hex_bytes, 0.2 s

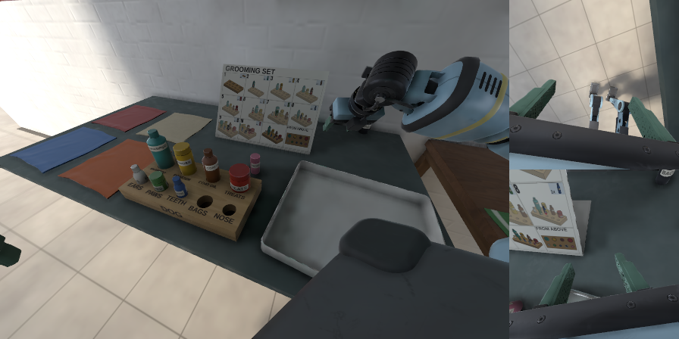R 258 250 482, 3 79 62, 100 0 -4, 62. L -363 223 55, 0 100 0, 81 0 58, 110. Base. Head -35 41. Camera 403, 0 66 75, 100 0 0

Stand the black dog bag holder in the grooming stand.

8BBA038F47648528BC6FC800800800800800800000800800800800800
